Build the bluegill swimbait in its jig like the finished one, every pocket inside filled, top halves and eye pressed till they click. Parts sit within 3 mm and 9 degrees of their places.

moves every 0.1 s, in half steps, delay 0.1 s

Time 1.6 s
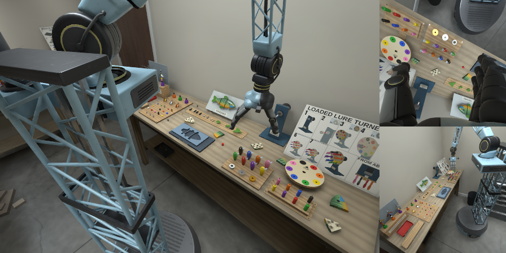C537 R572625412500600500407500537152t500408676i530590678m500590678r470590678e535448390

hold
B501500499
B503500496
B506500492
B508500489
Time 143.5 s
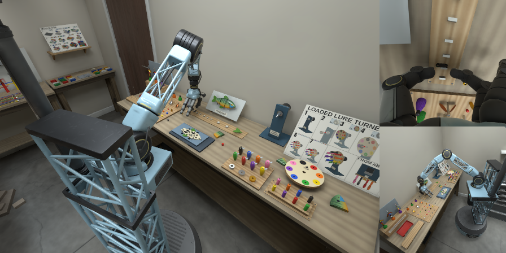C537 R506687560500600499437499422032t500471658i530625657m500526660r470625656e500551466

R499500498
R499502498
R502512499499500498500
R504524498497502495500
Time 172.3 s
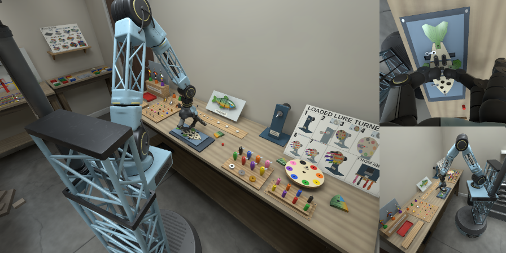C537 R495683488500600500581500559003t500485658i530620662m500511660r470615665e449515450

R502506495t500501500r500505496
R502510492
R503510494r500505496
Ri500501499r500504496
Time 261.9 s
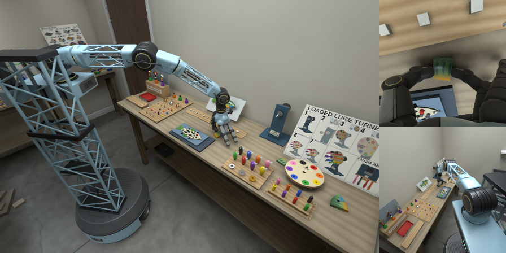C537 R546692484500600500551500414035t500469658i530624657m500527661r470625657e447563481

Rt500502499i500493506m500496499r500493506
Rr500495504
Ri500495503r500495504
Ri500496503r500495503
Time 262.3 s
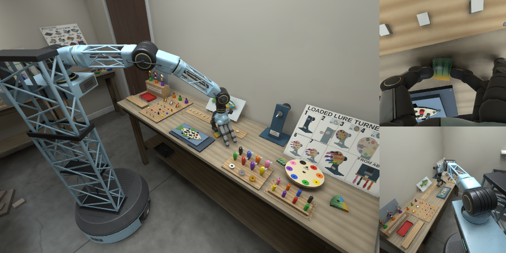C537 R546692484500600500551500414034t500468658i530618663m500526660r470618663e447563481

Ri500495503r500496503
R500494500i500496503r500497502
R500484500r500497502
R500474500
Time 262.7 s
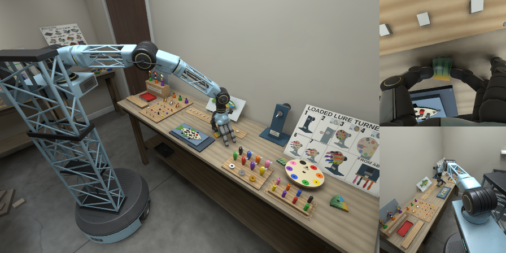C537 R546692484500600500551500414034t500468658i530612667m500525660r470613666e447562481

R498470501
R500476500
R500488500
hold
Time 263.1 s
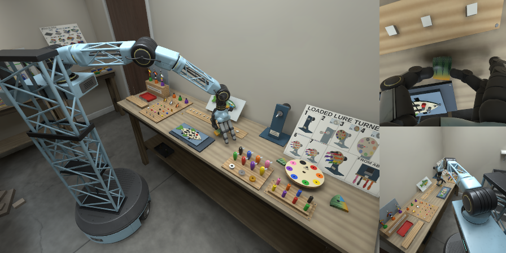C537 R546687485500600500551500414034t500468658i530611668m500525660r470611668e447558481

hold
R491484500
R478468501500498500500
R452462499499494498500
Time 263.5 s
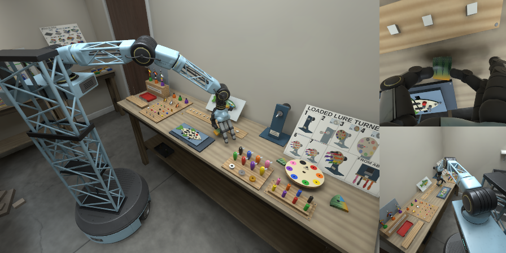C537 R545684485500600500552500414034t500468658i530611668m500525660r470611668e447553480

R423470501499490498500e484394484
R402478501500486500500e476390481
R395480503498482501500e472396483
R386486501498480501500
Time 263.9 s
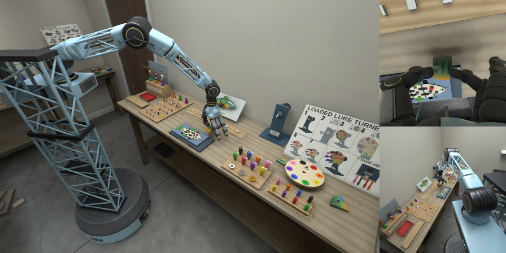C537 R527679485502600499559498419034t500468658i530611668m500525660r470611668e442531477

R383492503498480501500
R386500501500482500500
R397504504500484500500
R419514502499488503500
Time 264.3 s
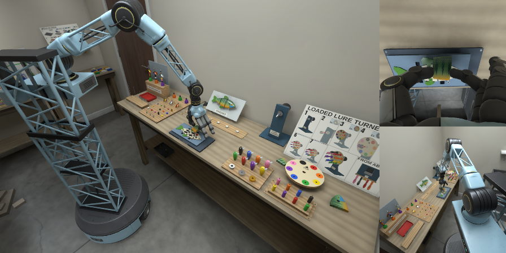C537 R505679485503600499569497428034t500468658i530611668m500525660r470611668e437515477

R444522501499492503500
R470520500
hold
hold
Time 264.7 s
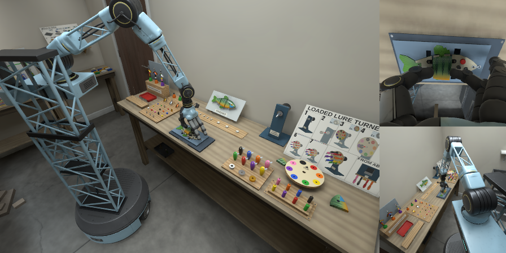C537 R497682485502600498572497430034t500468658i530611668m500525660r470611668e436514477

hold
hold
R500506500
R500512500500498500500i500501499m500498499r500501499
R500516500i500502498m500499500r500502498
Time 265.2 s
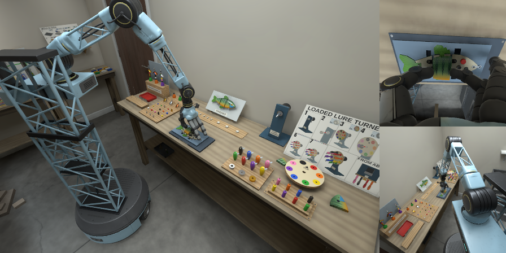C537 R497683485502600498572498430034t500468658i530611668m500525660r470611668e437515477

R500514500i500504497r500504497
Ri500505497r500505497
Ri500504497r500504497
Ri500503498r500503498
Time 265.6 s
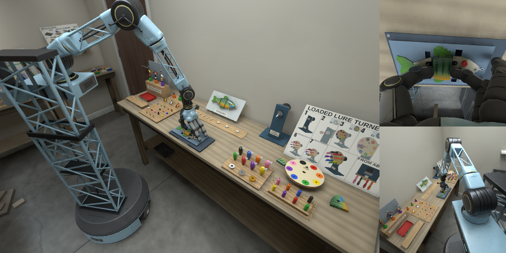C537 R497685485502600498572497431034t500469658i530616664m500526660r470616664e437516478

R500502500i500502498r500502498
Ri500502498r500502498
Rt500501500i500501500m500499500r500501500
Rt500501500i500499501m500500501r500499501
Rt500499500m500501500
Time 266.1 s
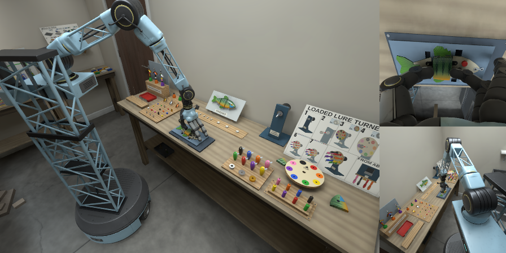C537 R497685485502600498572497431034t500469658i530619662m500526660r470619662e437517478

hold
Rt500498500m500502500
Rt500498500m500502500
Rt500495500m500507500
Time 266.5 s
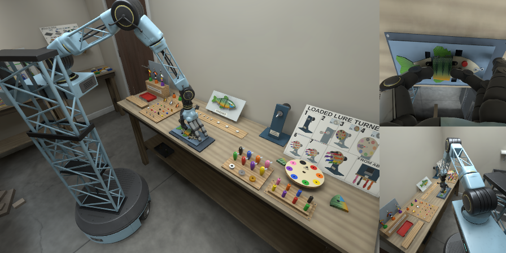C537 R497685485502600498572497431037t500467658i530616664m500527660r470616664e437517478

Rt500496500i500504497r500504497
Rt500498500i500506495m500504500r500506495
Ri500506495r500506495
R498484501i500505496r500505496
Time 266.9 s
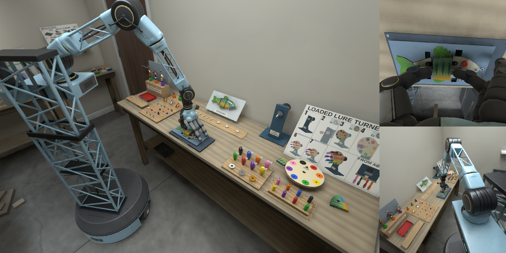C537 R497685485502600498572498431045t500464658i530621660m500533660r470621659e437517478

R494458506e483466494
R486428512500498500500
R476406522500496500500
R469390531501494502500
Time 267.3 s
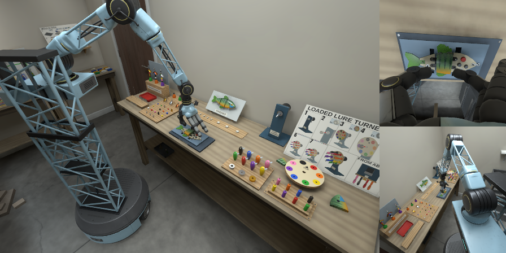C537 R495673487502600499573497432045t500464658i530625657m500533660r470625657e432506478

R466382537501494502500
R463378536501492502500e437404505
R460378538502492504500e433408503
R460378538502492504500e429414503
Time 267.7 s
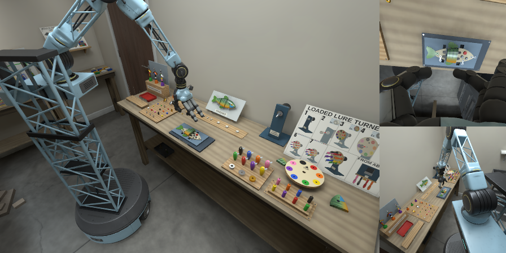C537 R487649495502600499576498436045t500464658i530625657m500533660r470624657e419486480

R460378540502492504500e426418507
R460382540500492504500e424424508
R461388537500492504500e427432508
R471416530e444452506
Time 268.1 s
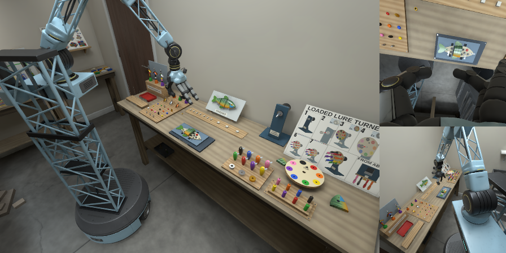C537 R479625503501600500580499440045t500464658i530625657m500533660r470624657e404470482

R485456515
R496490505
hold
hold
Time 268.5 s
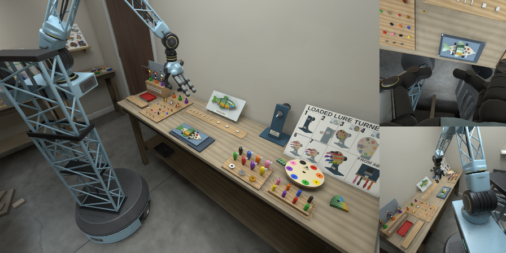C537 R478620505500600500580500440045t500464658i530625657m500533660r470624657e400467482

hold
B500500505
B500500513
B500500523
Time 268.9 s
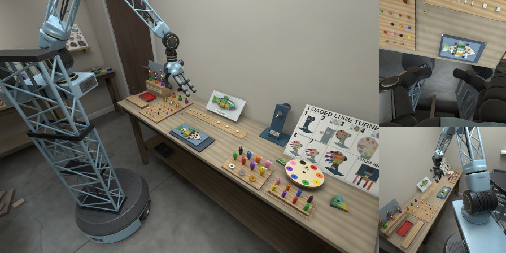C537 R477620507500600500581500441045t500464658i530625657m500533660r470624657e400467483

B500500533
R499500503 B500500542
B500500551
B500500558
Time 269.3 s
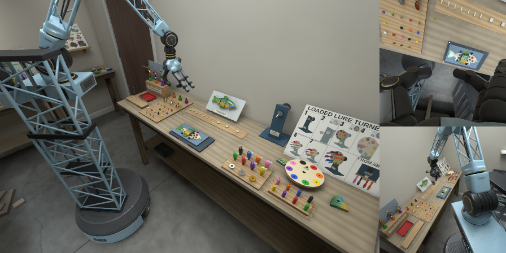C537 R473620524500600500587500451045t500464658i530625657m500533660r470624657e399467492

R498498501 B500500565
R498498501500498500500 B500500570
B500500575
B500500579
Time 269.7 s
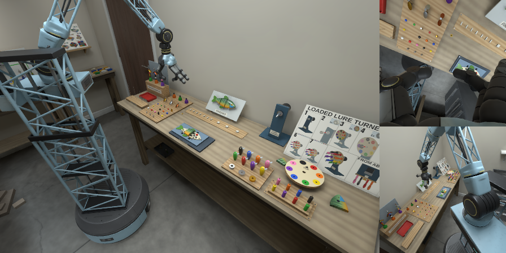C537 R461620553500600500595500469045t500464658i530625657m500533660r470624657e395467507

R498500501 B500500582
B500500583
B500500583
B500500581
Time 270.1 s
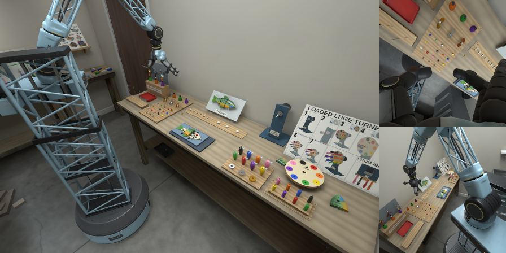C537 R439620583500600500600500492045t500464658i530625657m500533660r470624657e385467523

B500500579
B500500575
B500500571
B500500565
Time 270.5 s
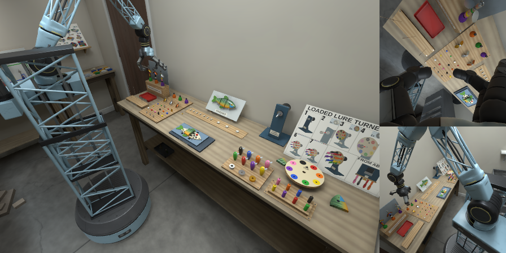C537 R414620606500600500599500513045t500464658i530625657m500533660r470624657e374467536

R502500499 B500500558
B500500550
B500500542
B500500533
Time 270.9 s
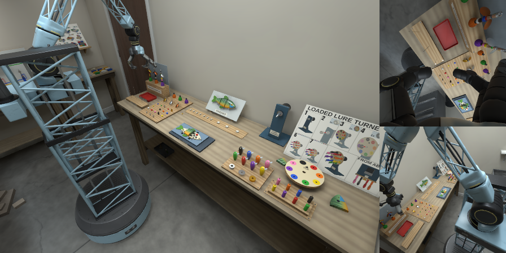C537 R394620618500600500596500528045t500464658i530625657m500533660r470624657e365467544

R502500499 B500500523
B500500513
R504500498500502500500 B499500505
B494500501
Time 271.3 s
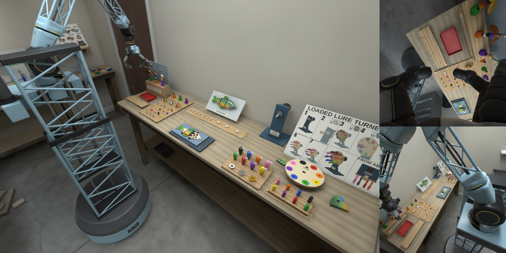C537 R388620622500600500595500532045t500464658i530625657m500533660r470624657e362467546

B487500500
B479500500
B472500501
B465500502
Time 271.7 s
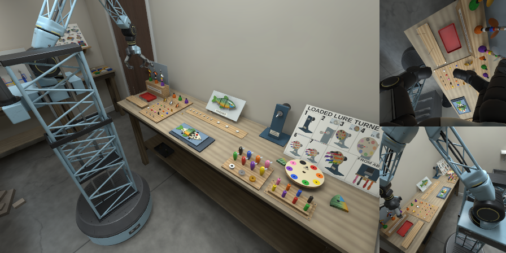C537 R393620616500600500595500531045t500464658i530625657m500533660r470624657e367467540

B458500503
B451500503
B445500504
B440500504
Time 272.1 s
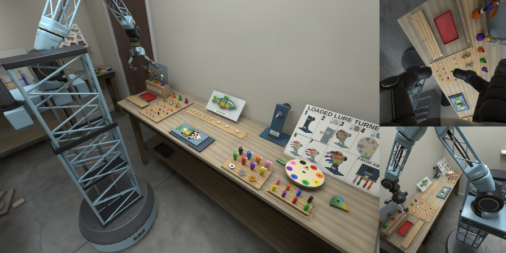C537 R405620604500600500595500532045t500464658i530625657m500533660r470624657e380467527

B436500504
B431500504
B428500505
B425499505
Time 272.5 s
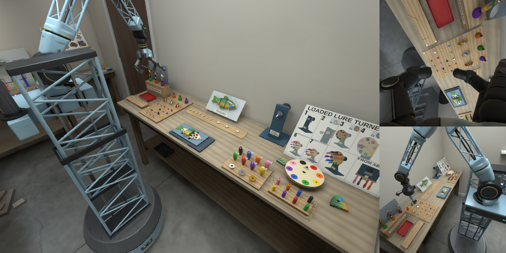C537 R423620585500600500594500533045t500464658i530625657m500533660r470624657e398467509

B423499505
B422499504
B422500503
B422500504
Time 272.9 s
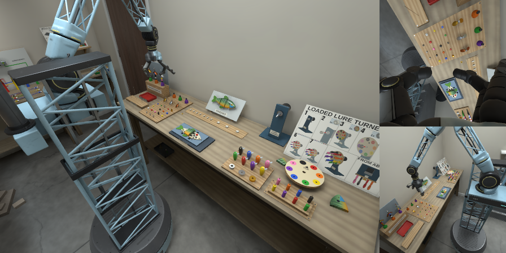C537 R444620565500600500594500535045t500464658i530625657m500533660r470624657e420467488

B423500505
B425499506
B428499505
B431500503
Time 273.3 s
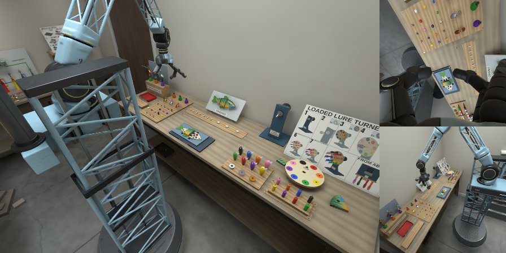C537 R464620545500600500593500536045t500464658i530625657m500533660r470624657e441467468

B436500502
B440500503
B446500505
B451500503
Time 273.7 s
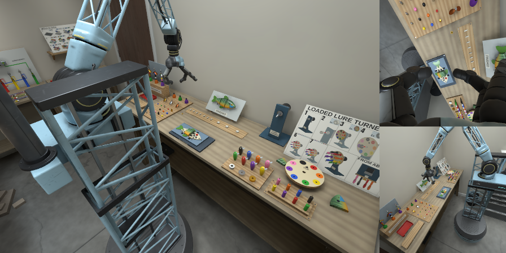C537 R481620529500600500593500537045t500464658i530625657m500533660r470624657e459467452

B458500503
B464500502
B472500502
B479500502
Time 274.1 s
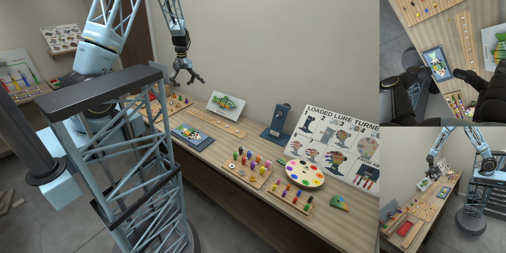C537 R491620519500600500593500537045t500464658i530625657m500533660r470624657e470467442

B487500501
hold
B499500496
B500500489
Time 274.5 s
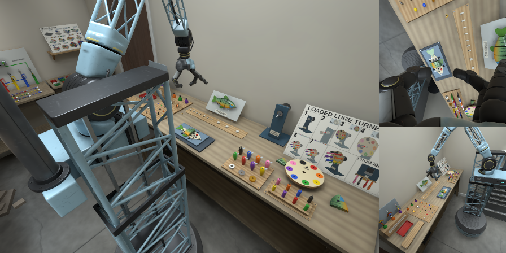C537 R494620517500600500593500537045t500464658i530625657m500533660r470624657e472467440

B500500480
R505498497 B500500471
B500500463
B500500456
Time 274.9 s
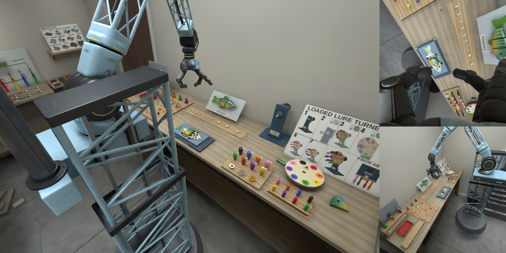C537 R505620512500600500595500530045t500464658i530625657m500533660r470624657e478467437

B501500449
B501500442
R502500499 B500500436
B500500431
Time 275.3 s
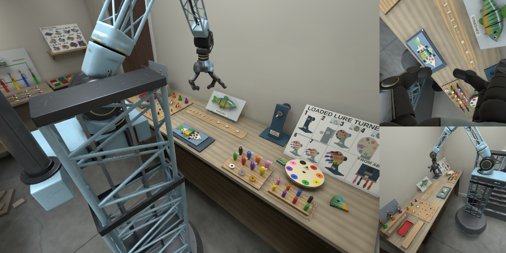C537 R526620500500600500599500515045t500464658i530625657m500533660r470624657e488467429

B500500426
R499500498 B500500422
B500500419
B500500417
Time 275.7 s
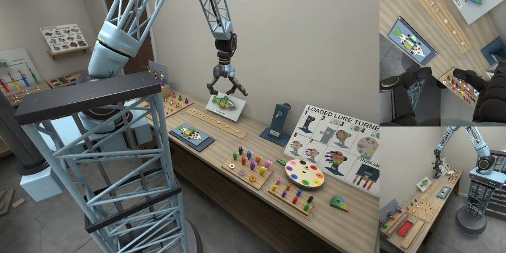C537 R552620477500600500600500494045t500464658i530625657m500533660r470624657e500467416

B500500416
B500500415
B500500416
B500500417
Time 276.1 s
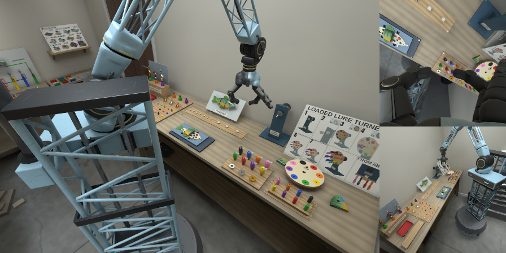C537 R575620446500600500595500470045t500464658i530625657m500533660r470624657e509467400

B500500420
B500500422
B500500427
B500500431
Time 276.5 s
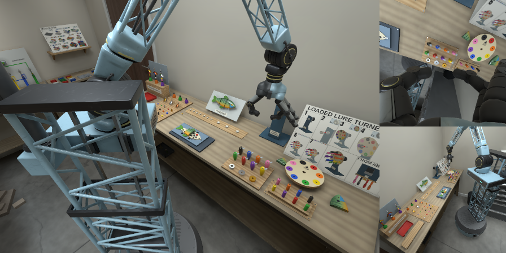C537 R588620414500600500587500450045t500464658i530625657m500533660r470624657e514467383

B500500437
B500500443
B500500450
B500500457
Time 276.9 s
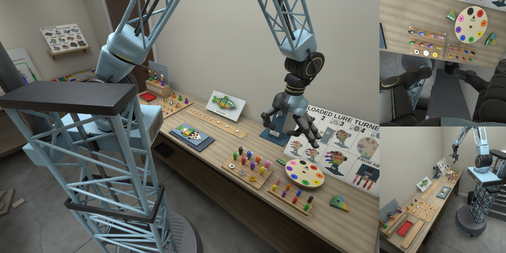C537 R594620388500600500577500437045t500464658i530625657m500533660r470624657e516467370

R499500503 B500500464
B500500472
B500500481
B500500490
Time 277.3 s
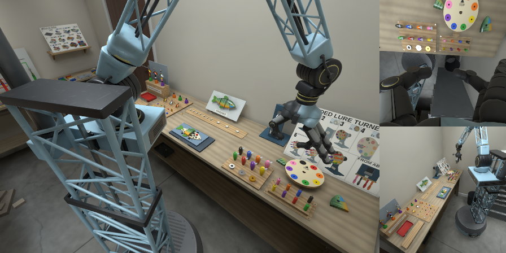C537 R595620375500600500572500430045t500464658i530625657m500533660r470624657e515467363

R499498503
hold
hold
hold
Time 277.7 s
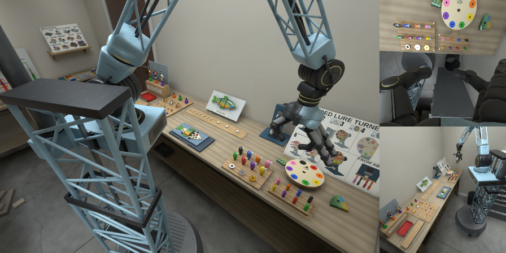C537 R595620374500600500571500430045t500464658i530625657m500533660r470624657e515467363

hold
R500506500e500506500
R500518500e500518500
R500532500e500532500
R500544500e500542500
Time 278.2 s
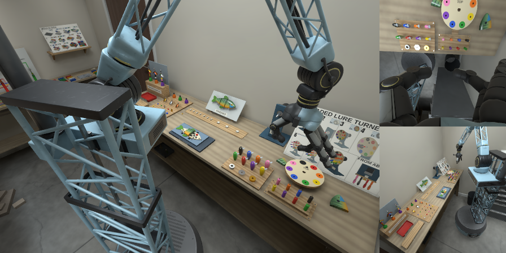C537 R595623374500600500571500430045t500464658i530625657m500533660r470624657e516471363

R498554501e504550500
R498556501e504550500
R500550500e503548501
R500544500e500544500
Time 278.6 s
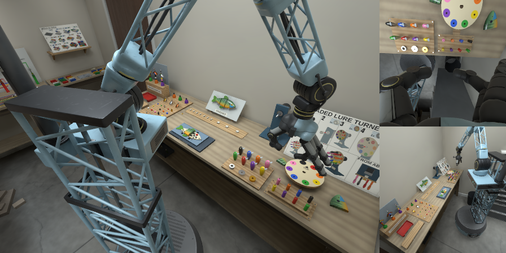C537 R595634374500600500571500430045t500464658i530625657m500533660r470624657e516481363

R500542500e500544500
R500540500e498542501
R500542500e498544501
R498546501e500546500
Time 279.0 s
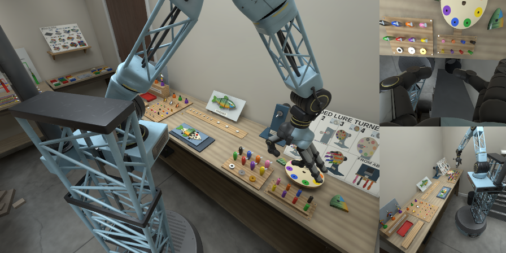C537 R595643374500600500571500430045t500464658i530625657m500533660r470624657e516489363

R498546501e500546500
R500544500e500544500
R500542500e500544500
R500542500e500544500
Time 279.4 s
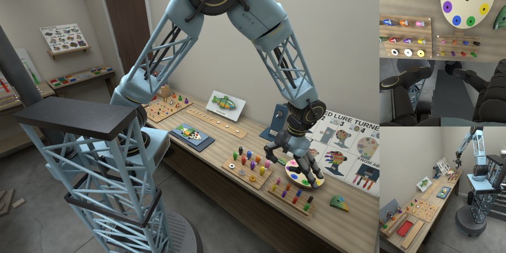C537 R595652374500600500571500430045t500464658i530625657m500533660r470624657e516499363

R500542500e498544501
R500536500e496542500
R498526501e493532499
Re495516498
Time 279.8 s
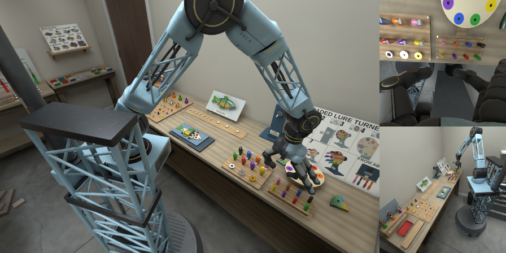C537 R595659374500600500571500430045t500464658i530625657m500533660r470624657e516507363

R500502500
hold
hold
hold
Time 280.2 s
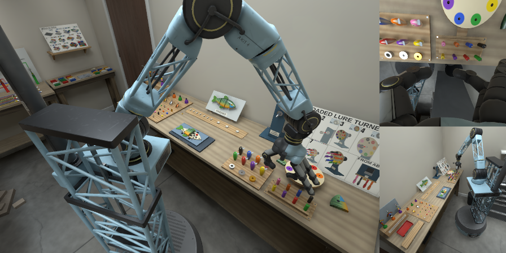C537 R595659374500600500571500430045t500464658i530625657m500533660r470624657e515507363

hold
R515490494t500497504m500504504
R535484490500498500500
R565492480500494500500
R587512475500492500500
